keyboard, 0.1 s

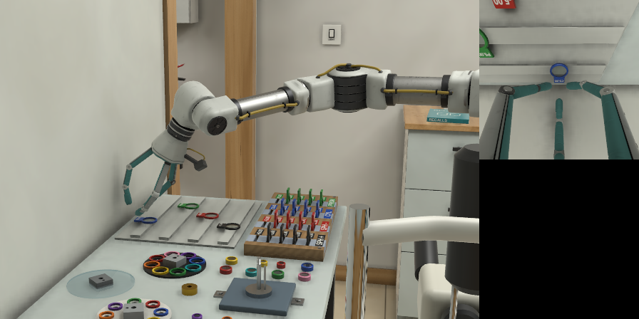R -239 491 1543, -49 87 11, -61 -25 -75, 34, tips 0 -24 199, 20 12 200, -20 11 199. Base. Camera 542, 0 24 97, 100 0 0

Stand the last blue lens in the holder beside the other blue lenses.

> a2 f8 x1
